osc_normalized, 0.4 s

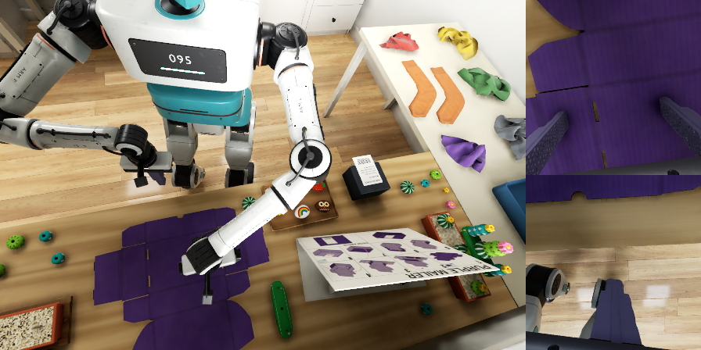R 295 -110 39, 0 0 -100, 9 -100 0, 0. L 546 95 15, 0 0 -100, 28 -96 0, 128. Base. Camera 589 162 819, -41 8 -91, -5 99 11

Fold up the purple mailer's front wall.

[0.000, 0.000, 0.000, 0.000, 0.000, 0.000, 1.00, -0.037, -0.148, 0.001, 0.003, -0.001, -0.128, -1.00, 0.000, 0.000, 0.000]
